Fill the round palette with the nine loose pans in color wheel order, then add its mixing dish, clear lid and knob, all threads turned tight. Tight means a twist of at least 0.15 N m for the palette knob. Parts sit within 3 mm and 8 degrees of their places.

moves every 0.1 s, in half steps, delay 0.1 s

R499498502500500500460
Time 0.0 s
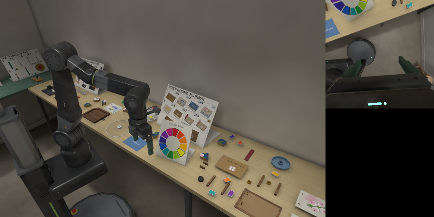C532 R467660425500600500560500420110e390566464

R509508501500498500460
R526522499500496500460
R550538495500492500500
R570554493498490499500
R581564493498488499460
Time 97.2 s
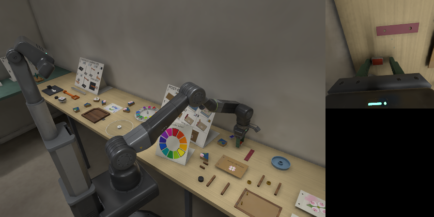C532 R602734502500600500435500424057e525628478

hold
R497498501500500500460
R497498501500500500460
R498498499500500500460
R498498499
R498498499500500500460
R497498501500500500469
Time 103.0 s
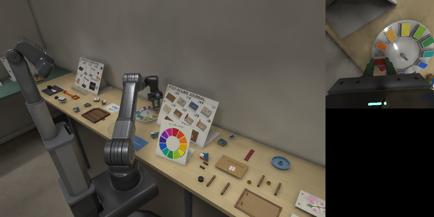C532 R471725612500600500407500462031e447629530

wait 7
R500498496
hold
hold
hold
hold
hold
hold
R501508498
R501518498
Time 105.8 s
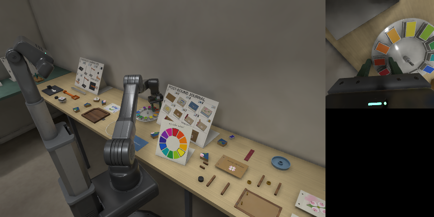C532 R471731611500600500407500462061e448632531

hold
R499484497500498500500
R499462497500494500500
R500432496498484499500
R502404492497472498500
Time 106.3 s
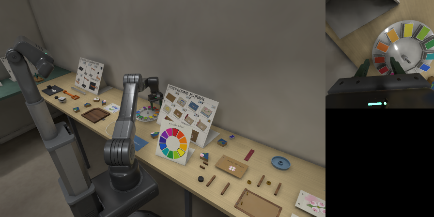C532 R471726611500600500409500459061e448630530

R504388489497462498500
R505384484498460496500
R509388477498460496500
R512390468495460497500
R519398453495460497500
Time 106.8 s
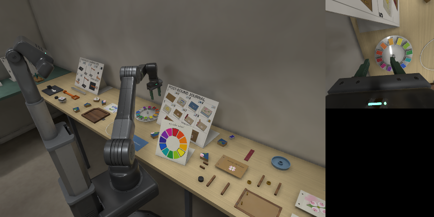C532 R473697608503600498428501430061e447616523

R528412435496458495500
R534434416498458496500
R540464403498460496500
R544486396498460496500
R545496394496460495500
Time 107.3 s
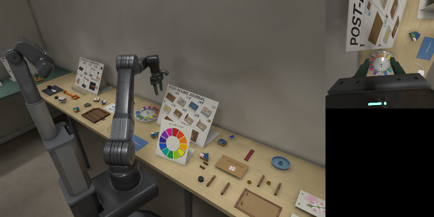C532 R481680588508600497460501409061e449595507

R545496394496460495500
R545498394499460495500
R546498392500460496500
R546498392499460495500
R547496395499460495500
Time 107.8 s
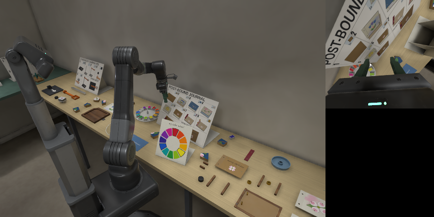C532 R494680560513599500496501400061e452580488

R548498396499460495500
R550498397500460496500
R552498398500460496500
R557498401500460496500
R560498403500460496500
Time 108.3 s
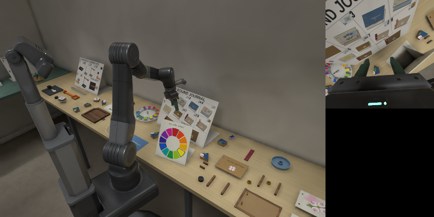C532 R508680533516599506533500406061e454571469

R566498406501460494500
R570498411501460494500
R576498417502458497500
R583498424502458497500
R590498435503460495500
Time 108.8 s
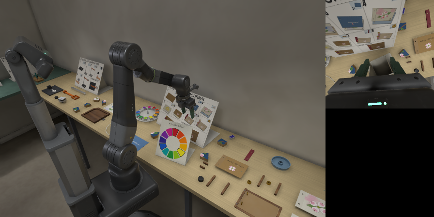C532 R527680509515598515566501425061e459567456

R598498449503460495500
R606498468502460497500
R609500486502458497500
R608500507502458497500
R606498526502460497500
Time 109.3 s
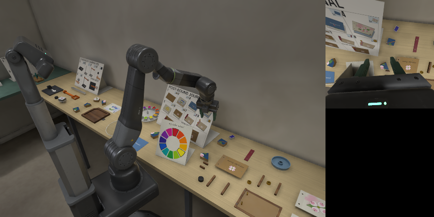C532 R554680501511597523589501455061e474571456

R602500540504460498500
R598504547507460497500
R590520547507460497500
R580544546504460498500
R564572536504460498500
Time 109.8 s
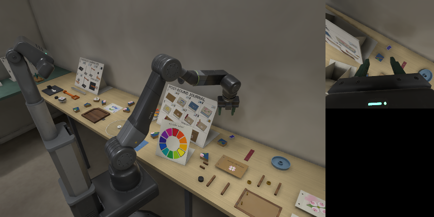C532 R581683512503596529600500491061e497586465

R547592526505460499500
R529602518507460500500
R516608512504460500500
R508602507504462500500
R502590504504468500500
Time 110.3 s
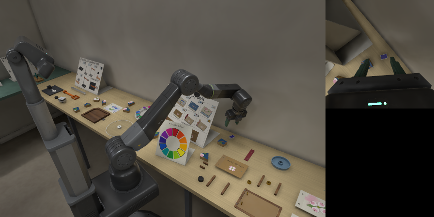C532 R591709518490594532596500528061e516608473

R500566500503476499500
R498544499503484499500
R497522501503492499500
R497508501
hold
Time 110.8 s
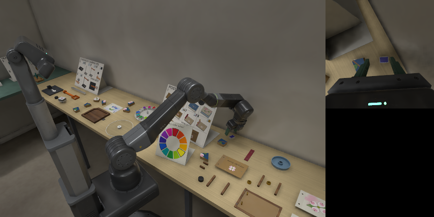C532 R591723518485593532590500544061e523620475

hold
R498498499
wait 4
R497498501
hold
hold
hold
R504504500
R509512501500502500500
R507522500
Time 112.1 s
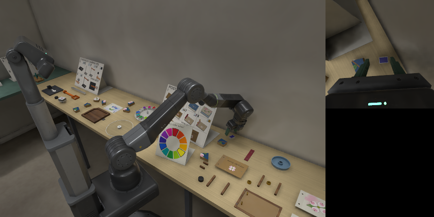C532 R592724518485593532590500543061e523621475

R502526501
R498530499
R497530501
R498522499
R498512499
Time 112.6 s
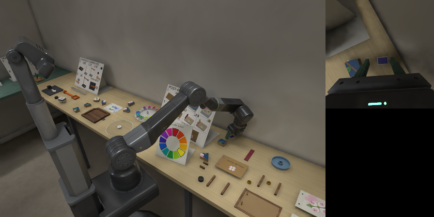C532 R593731519485593532590500543061e526626476

R498506499
hold
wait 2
R498498499500500500460
R498498499500500500460
R498498499500500500460
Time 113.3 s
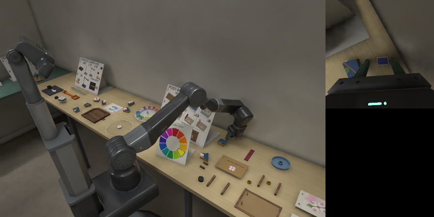C532 R593733519485593532590500543061e526627477

R497498501498500499460
R497498501498500499463
hold
R498486499500502500500
R498462499
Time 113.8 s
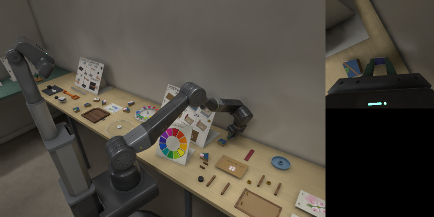C532 R593733519485594532590500543031e526627477

R498432496500504500500
R494404494500510500500
R489390487500514500500
R486388477500514500500
R476400462502512501500
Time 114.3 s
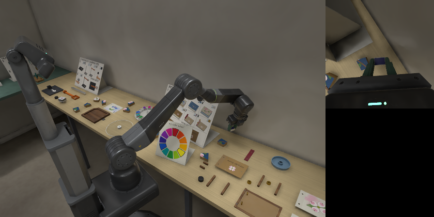C532 R592711517488594533594499535031e520614473

R462416442502512501500
R446442430500514500500
R429470427499514502500
R413492450499514502500
R400498484499514502500
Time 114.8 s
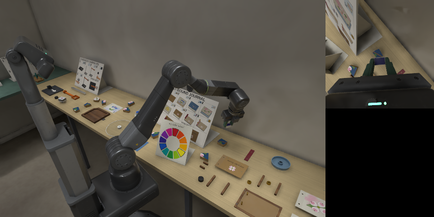C532 R578695501492593535597500523031e507593462

R392500517498514499500
R393498538498512499500
R399498551500512500500
R404498559499514502500
R405500564499514502500
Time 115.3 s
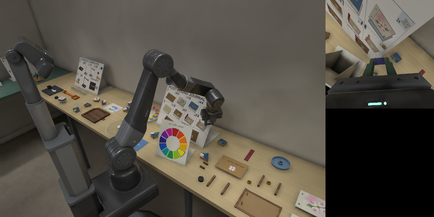C532 R551695508497594535599499510031e489580462

R406498567500514500500
R409498569503514499500
R411498570502514501500
R415498572502512501500
R415500575500512500500
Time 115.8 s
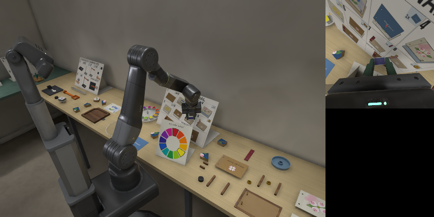C532 R527696527501594535600500497031e473575467

R415498575500514500500
R415498575502514501500
R417498576502514501500
R419500577500514500500
R420498578500514500500
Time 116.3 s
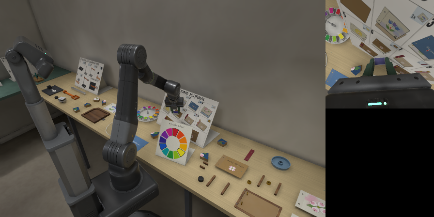C532 R505696547506594534599500484031e461575475

R419498577502514501500
R420498578502514501500
R420498578502514501500
R420498578502514501500
R421498576503514499500
